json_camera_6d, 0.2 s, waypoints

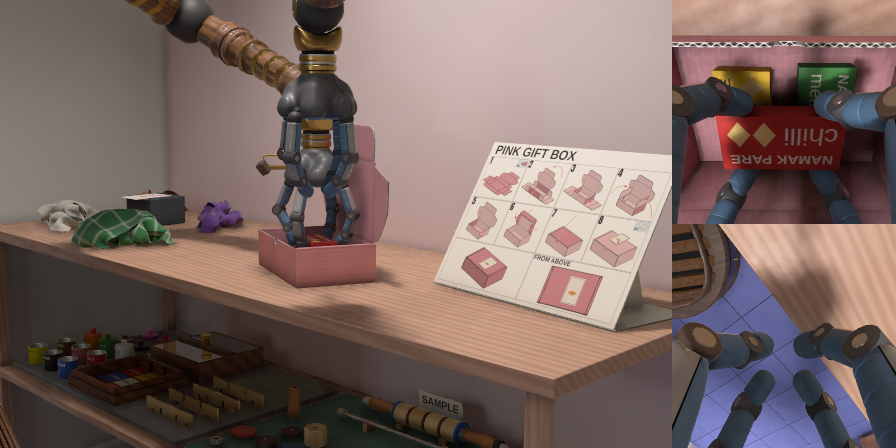R -30 -63 1486, -1 99 15, 80 10 -59, 32, tips 0 -26 179, 25 0 179, 0 26 178, -26 0 178. L -41 29 1826, -1 99 14, -91 -7 40, 77, tips 0 48 178, 49 1 178, -1 -49 178, -50 -1 178. Base. Camera 373, 0 -99 -15
{"right": {"position": [-0.030, -0.063, 1.486], "rotation": [0.601, -0.118, 0.790, 0.799, 0.097, -0.593], "gripper": 0.032, "thumb": [0.000, -0.026, 0.179], "index": [0.025, 0.000, 0.179], "middle": [0.000, 0.026, 0.178], "ring": [-0.026, 0.000, 0.178]}, "left": {"position": [-0.041, 0.029, 1.826], "rotation": [-0.410, 0.126, -0.903, -0.912, -0.069, 0.405], "gripper": 0.077, "thumb": [0.000, 0.048, 0.178], "index": [0.049, 0.001, 0.178], "middle": [-0.001, -0.049, 0.178], "ring": [-0.050, -0.001, 0.178]}, "base": [0.000, 0.000, 0.000]}

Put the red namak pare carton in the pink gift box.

{"right": {"position": [-0.030, -0.063, 1.486], "rotation": [0.601, -0.127, 0.789, 0.799, 0.102, -0.592], "gripper": 0.031, "thumb": [0.000, -0.025, 0.179], "index": [0.025, 0.000, 0.179], "middle": [0.000, 0.025, 0.179], "ring": [-0.026, -0.001, 0.179]}, "left": {"position": [-0.041, 0.054, 1.830], "rotation": [-0.411, 0.129, -0.903, -0.912, -0.066, 0.405], "gripper": 0.062, "thumb": [0.000, 0.044, 0.178], "index": [0.045, -0.002, 0.177], "middle": [0.002, -0.045, 0.178], "ring": [-0.044, 0.002, 0.177]}, "base": [0.000, 0.000, 0.000]}
